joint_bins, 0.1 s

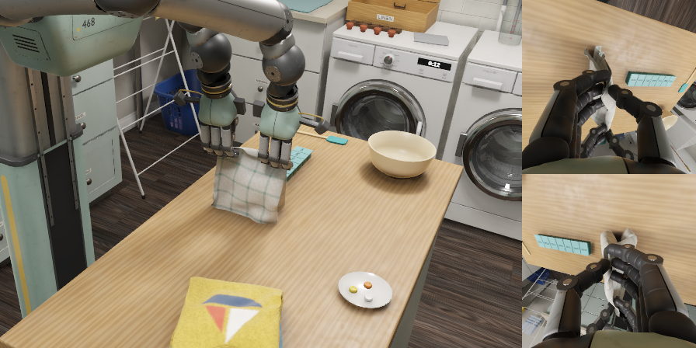R joints 105 12 -114 91 -53 21 -103, 524 47 156, -8 28 -96, 10 -95 -28, 0, tips 0 -7 143, 23 6 145, 0 11 147, -23 6 145. L joints 115 -3 -118 110 -71 19 112, 405 33 155, 1 28 -96, -10 95 28, 2, tips 0 8 143, 23 -7 145, 0 -13 146, -23 -8 145. Torso joints 843. Base. Camera 915 -909 708, -36 79 -50, 89 44 6

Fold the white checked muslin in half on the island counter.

128 130 128 129 128 128 127 0 128 128 128 128 128 128 128 128 128 128 128 128 127 126 129 126 128 129 128 0 128 128 128 128 128 128 128 128 128 128 128 128 128 128 128 128
